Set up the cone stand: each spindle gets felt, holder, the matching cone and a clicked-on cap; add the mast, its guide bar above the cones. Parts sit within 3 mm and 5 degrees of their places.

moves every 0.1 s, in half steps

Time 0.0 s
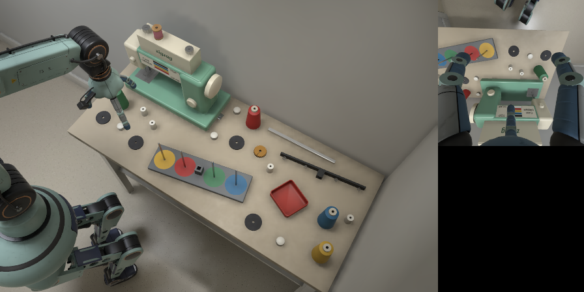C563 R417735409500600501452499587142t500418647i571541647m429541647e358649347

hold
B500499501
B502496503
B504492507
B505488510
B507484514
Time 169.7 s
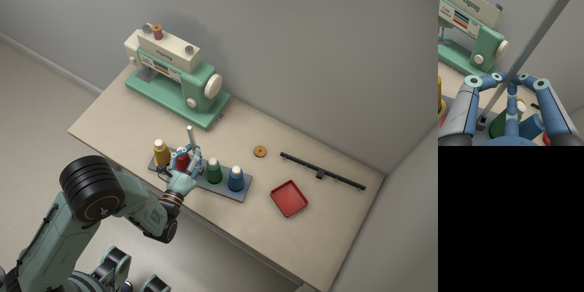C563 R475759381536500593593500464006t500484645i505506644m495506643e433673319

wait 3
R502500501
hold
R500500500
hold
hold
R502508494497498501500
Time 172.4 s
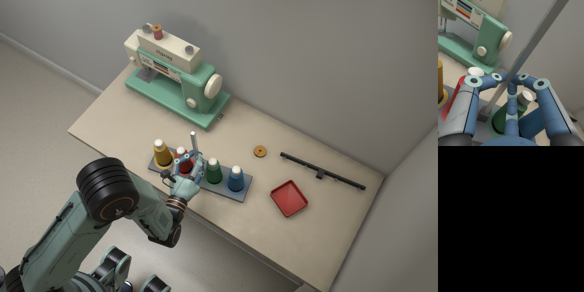C563 R476767380535502594594500465006t500484645i505506644m495506643e439680321

R498516499
R500506500
R500506500497500501500
hold
hold
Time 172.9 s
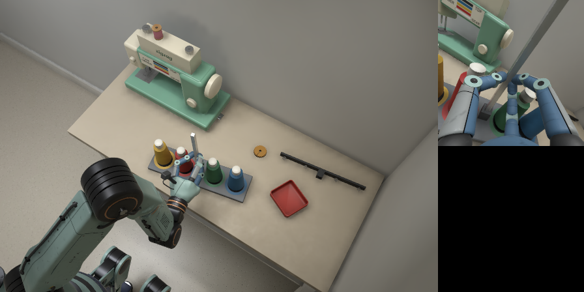C563 R476769380534503594594500466005t500484645i506506644m495506643e440681322

Rt500517491i482488486m516488487
Rt500506497i493496496m506496496
Rt500499500i501500500m499500500
Rt500497500i502501500m497502500
Rt500496500i503502500m496502500
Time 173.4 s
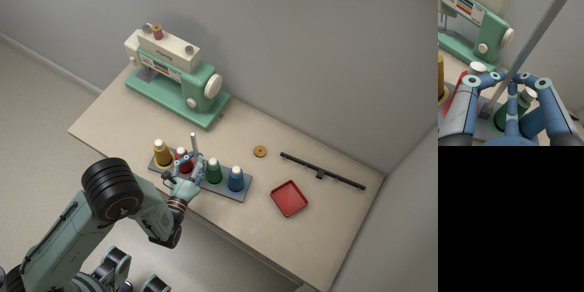C563 R476770380534503594594500466011t500480646i508507645m493507644e440681322

Rt500486500i515508501m484507502
Rt500486501i517508502m483507503
Rt500493500m486506502
Rt500501500m492503501
Rt500502500
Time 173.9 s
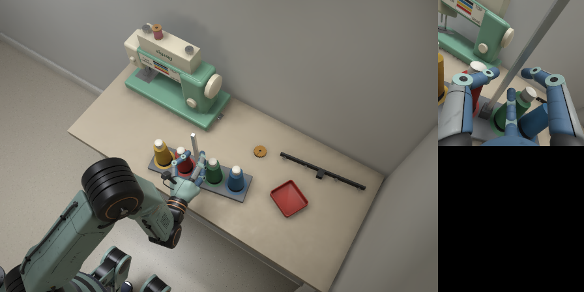C563 R476770380534503594594500466043t500469646i525515647m476515646e440681322

hold
hold
hold
hold
R500498496
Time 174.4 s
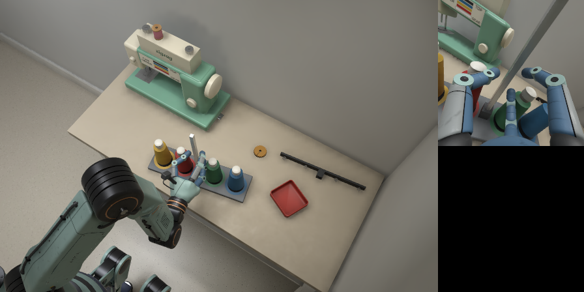C563 R476770380534503594594500466044t500470646i525515647m475515646e440681322

R493498475
R488498451496496498500
R501496440485482489500
R519492439473468482500
R533494449466460473500
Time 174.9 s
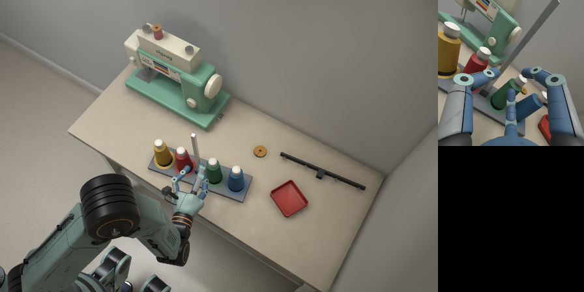C563 R476768367520514597598487482044t500470646i525515647m475515646e442676311

R540496462466458466500
R546498474468458463500
R549498477469458461500
R550500480471460460500
R550502480471460460500
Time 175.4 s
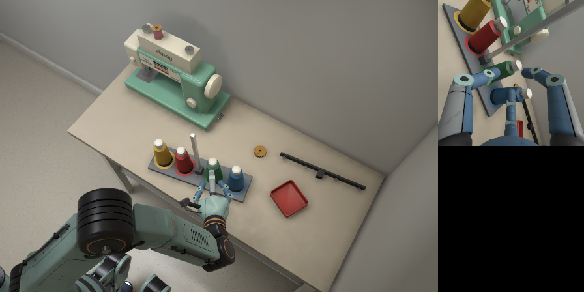C563 R489769359491540591584454528044t500470646i525515647m475515646e442673303

R553502483471458460500
R553502488473458460500
R552504489473460460500
R554506490473458460500
R552506494474458463500
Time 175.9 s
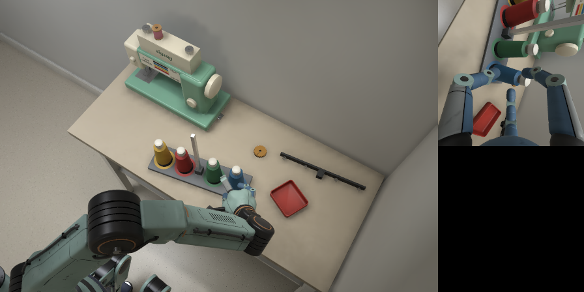C563 R501770356479564573549442565044t500470646i525515647m475515646e446677303

R554506497472456464500
R554508501472456464500
R552510505471456466500
R551512508471456466500
R550516510470456468500
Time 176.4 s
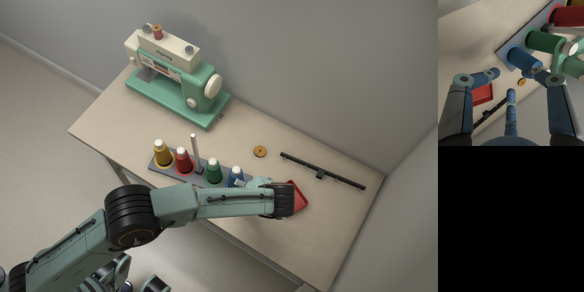C563 R517774356479589540492458590044t500470646i525515647m475515646e451685309

R548520514468456467500
R546522515466456468500
R541528517465458470500
R537536516467462471500
R526542511474472478500
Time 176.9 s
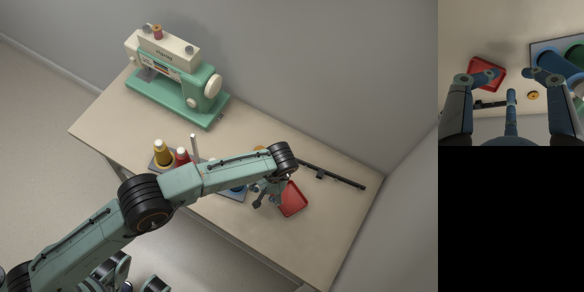C563 R529782359496600505449494586044t500470646i525515647m475515646e454696320

R513544505484484487500
R504530502493494495500
R500510500
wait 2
R500500500
B501499500
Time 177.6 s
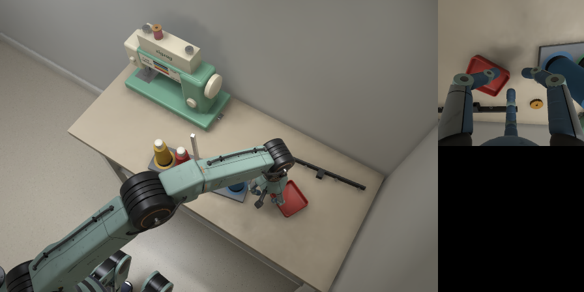C563 R530787359500600500445500584044t500470646i525515647m475515646e455700323

B507496500
B519491500
B531485500
B542479500
B550475500
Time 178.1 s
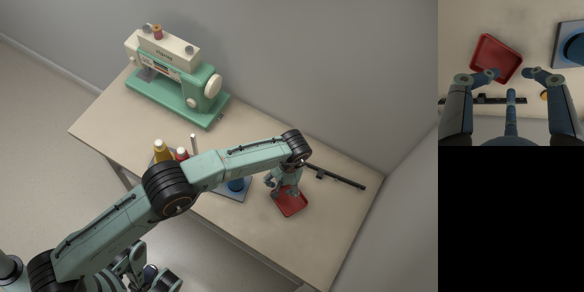C563 R545787367500600500445500584044t500470646i525515647m475515646e466700329

B553473500
B553473500
B550475500
B543479500
B532484500
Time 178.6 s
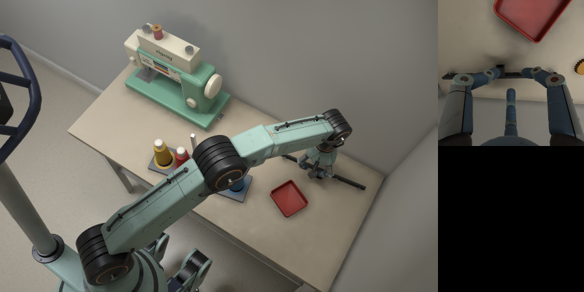C563 R571787382499600500445500584044t500470646i525515647m475515646e493700345

B521489500
hold
hold
hold
hold
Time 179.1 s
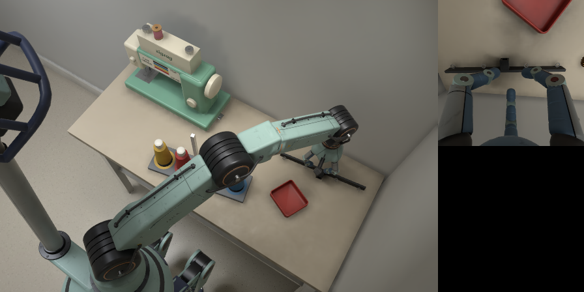C563 R574786383500600500445500584044t500470646i525515647m475515646e498700347

hold
hold
hold
R502482501503500499500
R506470500
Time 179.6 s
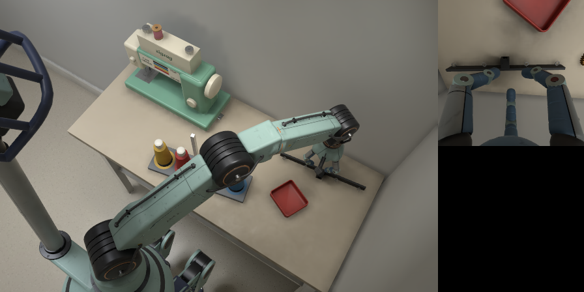C563 R574784384500600501445499584044t500470646i525515647m475515646e498699347

R515498500498498499500
R524536499496496500500
R519552501
R508544501
R500524500
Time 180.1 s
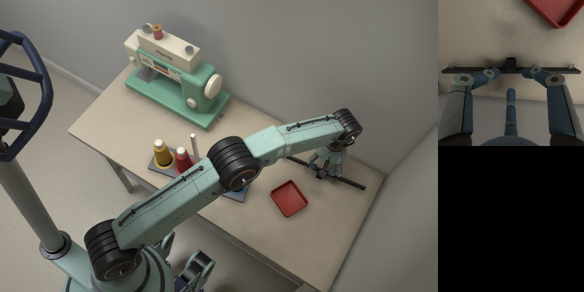C563 R578793384500600499444500583044t500470646i525515647m475515646e502707348

hold
R500500500
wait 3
R498500499
hold
hold
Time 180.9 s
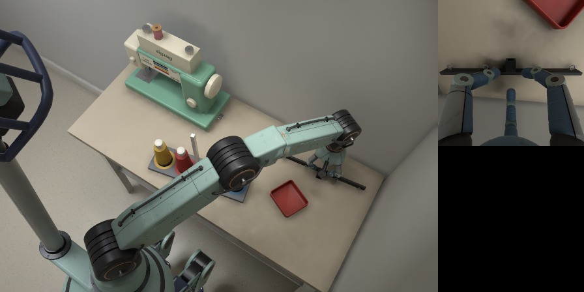C563 R578793384500600499444500583044t500470646i525515647m475515646e502707348

hold
R501512498
R501522498
R501528498
R500528500
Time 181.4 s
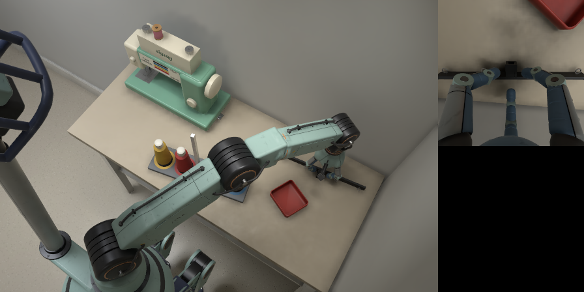C563 R578797383500600499444501583044t500470646i525515647m475515646e502708348

R500528500
R502524501
hold
R500504500
hold
hold
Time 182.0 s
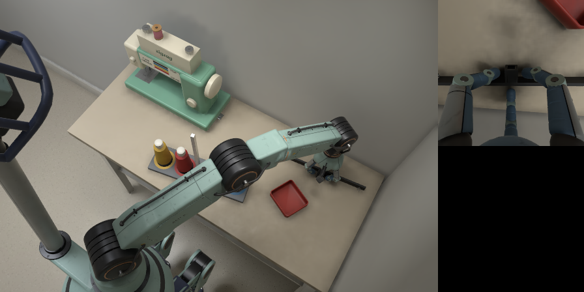C563 R578802383500600499444501583044t500470646i525515647m475515646e503711349

Rt500504500i496497500m504498500
hold
Rt500504500i496497500
Rt500504500i495497500m504498500
Rt500504500m503498500
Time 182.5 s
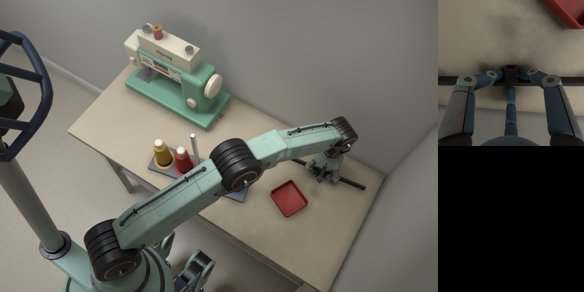C563 R578802383500600499444501583034t500475646i521512647m479513646e503711349

Rt500504500i495497500m503498500
Rt500504500i495497500m504498500
Rt500504501i495497500m504498501
Rt500502500i499500499m504498500
Rt500499500i500500499m504497500
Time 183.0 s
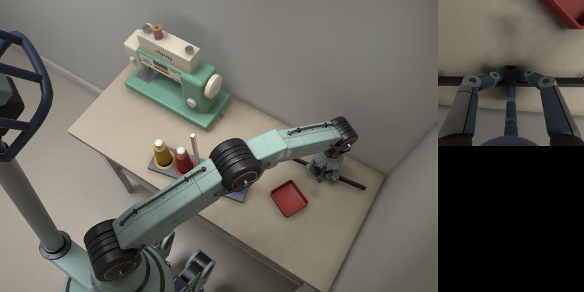C563 R578801383500600499444501583023t500479647i516510647m484510647e503711349

Rm505497499
Rm504497500
Rm504498500
Rm504498500
Rm504497500
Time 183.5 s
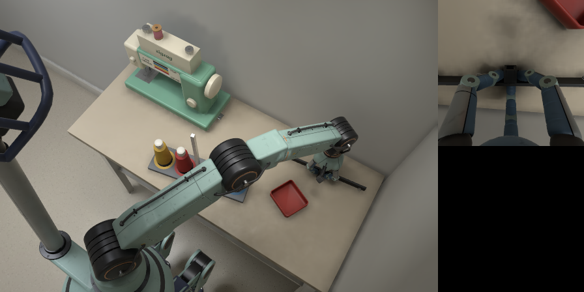C563 R578802383500600499444501583020t500478647i517510647m489506647e503711349

Rt500502499i499499499m501499499
Rt500509496i490494495m509495494
Rt500515493i482490490m517491488
Rt500518492i478487487m521488485
Rt500517492i478488487
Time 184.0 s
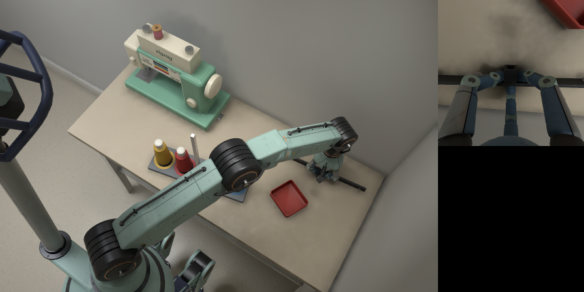C563 R578802383500600499444501583015t500481646i515509646m492505645e503711349

R500496500t500517492i478487486m521488485
R500478500
R498454499t500518491i478487485m522488484
R497428503i477486485
R493412506500498500500t500519490i477486484m523487483
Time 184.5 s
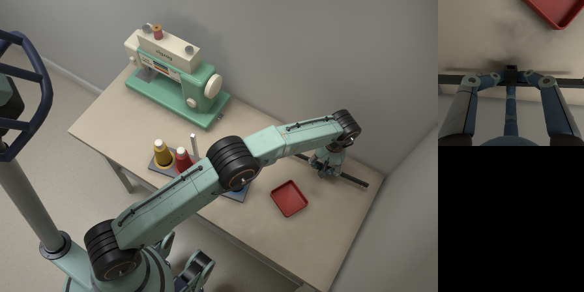C563 R578790384500600500444501583014t500481646i515509645m492505645e501706348

R487404510t500520489i475485482m524486481
R480404511500498500500t500522488i473484480m526485479
R474408515500498500500
R468408519
R462416523504502502500
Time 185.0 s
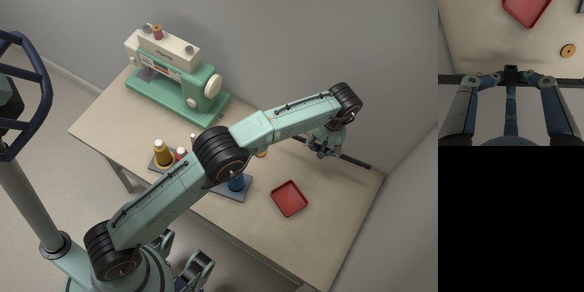C563 R571764388501600500443500582014t500481645i514509645m492504645e494694348

R457426525506506502500
R462460523501504503500
R477496519496500500500
R491508511
hold
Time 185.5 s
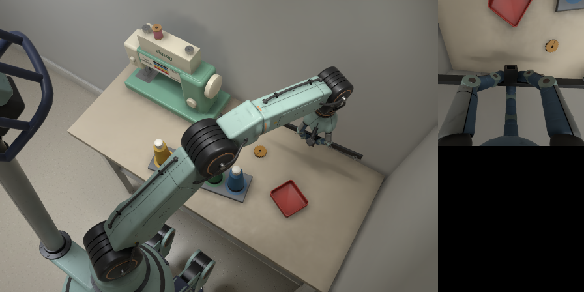C563 R564758393500600500444500583014t500481645i514509645m492504645e489688349

hold
B499501500
B496504500
B490509500
B482516500
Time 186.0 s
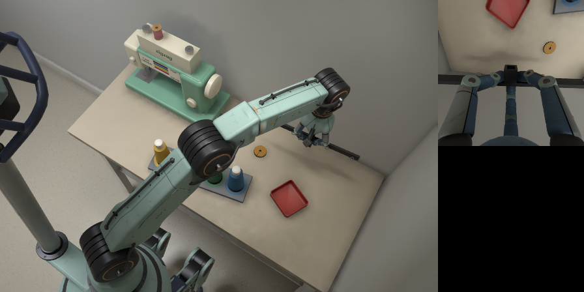C563 R561758392500600500444500583014t500481645i514509645m492504645e486688348

B475522500
B469527501
B466531501
R498500499 B463533500
B463534500
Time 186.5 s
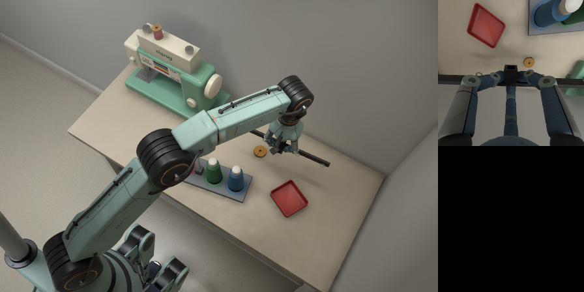C563 R540758387500600500444500583014t500481645i514509645m492504645e465688342

B463534501
B465532501
B468528500
B473524500
Rm525486480 B479519500
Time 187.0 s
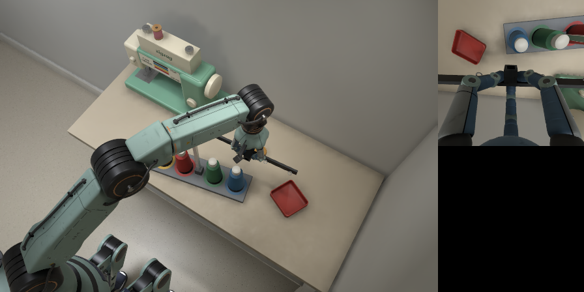C563 R514758380500600500444500583014t500481645i514509645m492504645e441688336

B486513500
B494506500
hold
hold
hold
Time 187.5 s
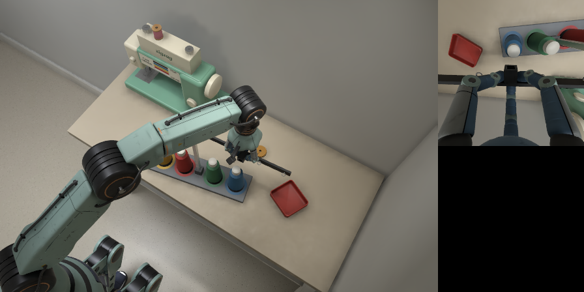C563 R511758380500600500444500583014t500481645i514509645m492505645e436688335

hold
hold
hold
R500476500500498496500
R499452502498496488500
R494440508502500470500
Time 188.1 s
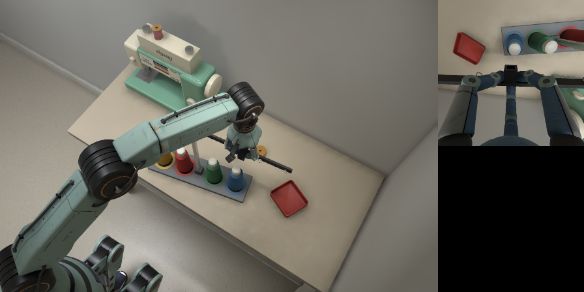C563 R511753380504600500443503582014t500481645i514509645m492505645e434685335

R493442512508504451500
R492446510517512444500
R491456505527516446500
R490464502538518451500
R484466502547516457500
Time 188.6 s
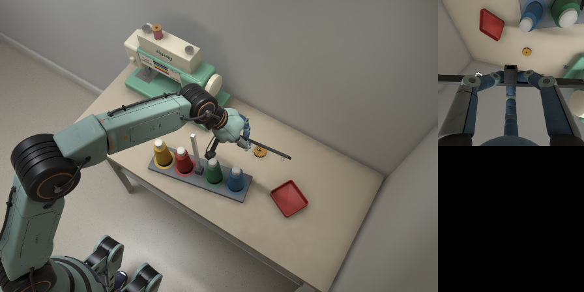C563 R510739382549586514457510590014t500481645i514509645m492505645e410663325

R477468499551510461500
R470470498553504466500
R461472499557498472500
R452472501559492477500
R441470501559484479500
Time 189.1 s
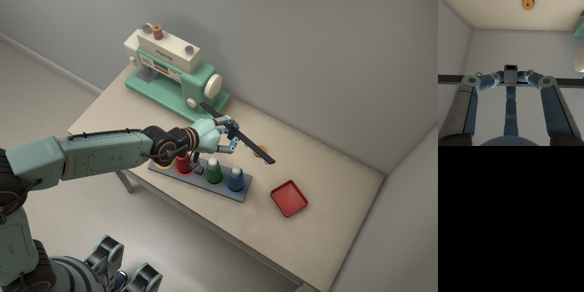C563 R502730383571551549458475587014t500481645i514509645m492505645e393653313

R432472502555474482500
R423476502553464488500i472483479m525487481
R419480501548456490500
R421490497540450487500
R430502492532450485500
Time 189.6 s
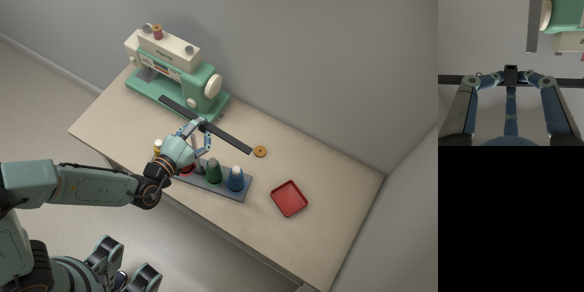C563 R480722383552511585430449550014t500481645i514509645m492505645e391652310

R456522492520462489500
R481534494509478493500
R496526498
hold
hold
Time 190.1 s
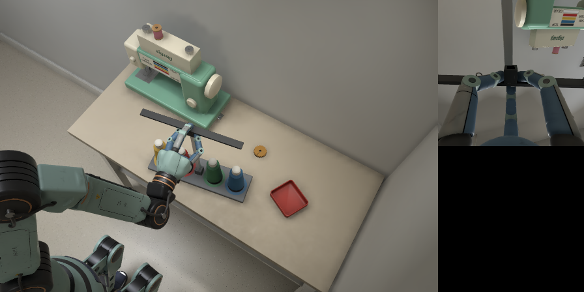C563 R474727382536500593420449531014t500481645i514509645m492505645e402655313

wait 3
R502500501
hold
R502500501
hold
hold
R500502500499500497500
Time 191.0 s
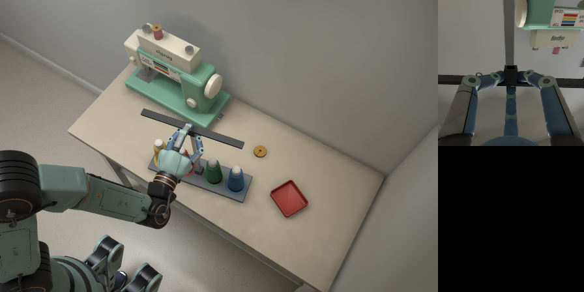C563 R474727382536500593420450531014t500481645i514509645m492505645e402655313

R501504498497500497500
R500504496497500497500
R500502496497502497500
R501506498
R500510500498500499500
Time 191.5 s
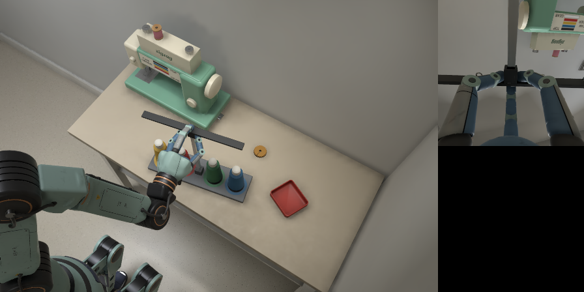C563 R474728381537501593418453533014t500481645i514509645m492505645e402655313

R500510500
R500508500
R499506502
hold
hold
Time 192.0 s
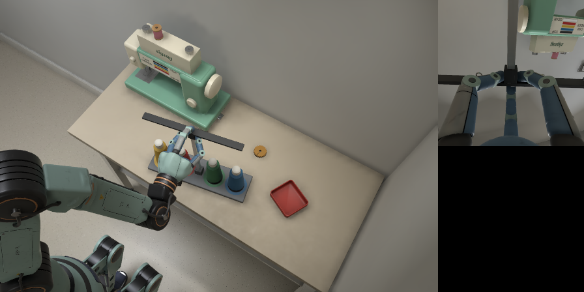C563 R474730382537502593418453533014t500481645i514509645m492505645e404656314

hold
R501510498
R501518498
R500522500
R500520500
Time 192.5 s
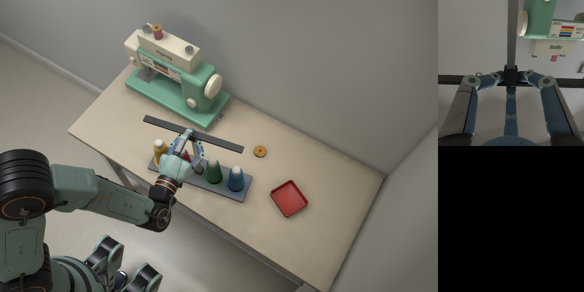C563 R474733381537502593418453533014t500481645i514509645m492505645e406657315

R500512500500498500500
hold
R500502500500500500500
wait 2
Rt499517491i478487485m519490487
Rt500506497i492495496m507496496
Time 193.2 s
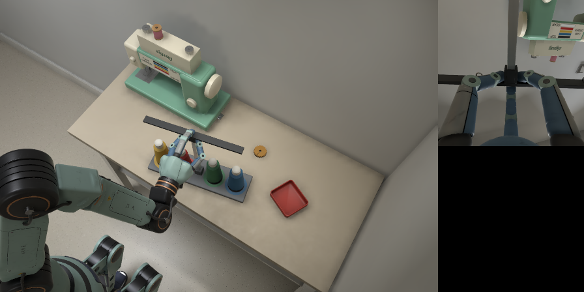C563 R474735381536501593418453533014t500481645i514509645m492505645e408658316

Rt500499500i501500500m499500500
Rt500497500i503501500m498501500
Rt500495500i504502500m497502500
Rt500482500i516508500m478512499
Rt500475501i522512501m469518499
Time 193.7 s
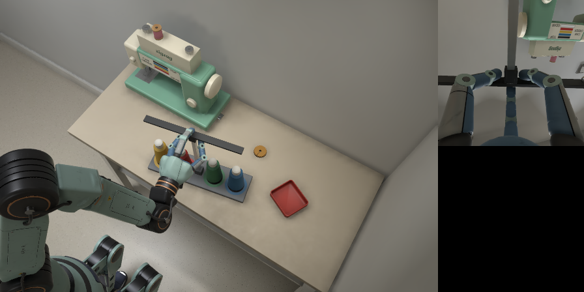C563 R474735381536502593418453533030t500473646i520513646m485509646e408658316

Rt500484501i517509501m476514500
Rm489507500
Rm498501501
hold
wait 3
R499498497
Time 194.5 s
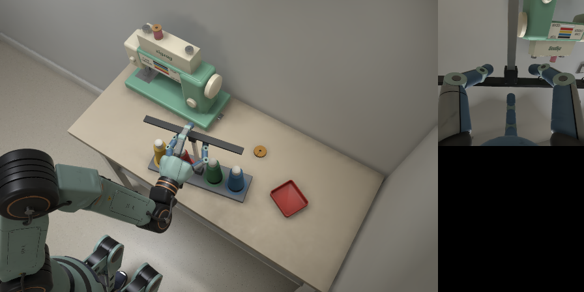C563 R474735381536502593418453533070t500457647i537521647m463522647e408658316

R493498482
R486498461
R479484448
R478466445
R479446446
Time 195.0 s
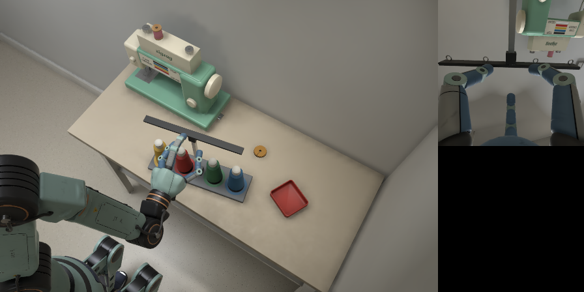C563 R469729369537502593418453533070t500457647i537521647m463522647e402655311

R481434448
R482428451
R481430453
R484442461
R489456469500500500500
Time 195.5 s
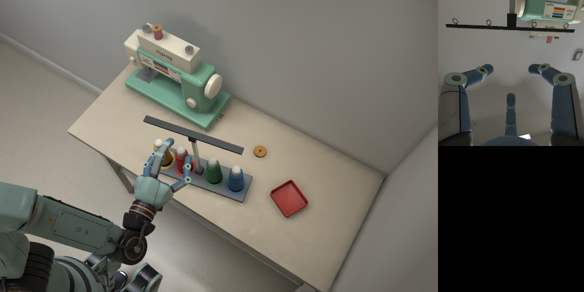C563 R464712357536502593418453533070t500457647i537521647m463522647e381650307

R496476483
hold
hold
hold
hold
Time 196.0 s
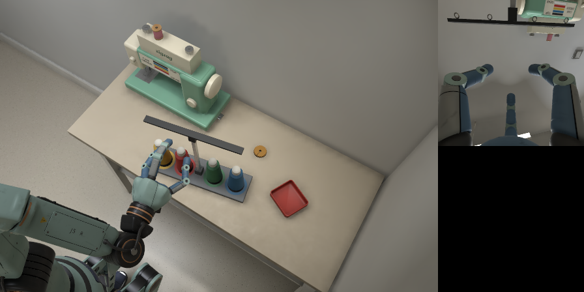C563 R464710356536502593418453533070t500457647i537521647m463522647e378649307

hold
hold
hold
hold
hold
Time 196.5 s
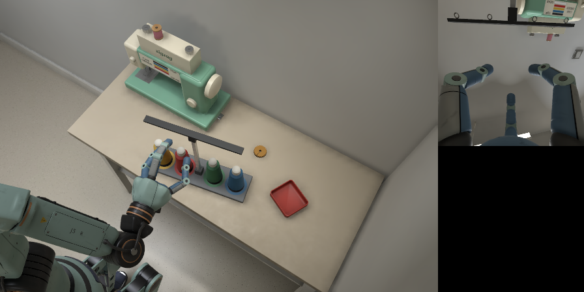C563 R464710356536501593418453533070t500457647i537521647m463522647e378649307

done
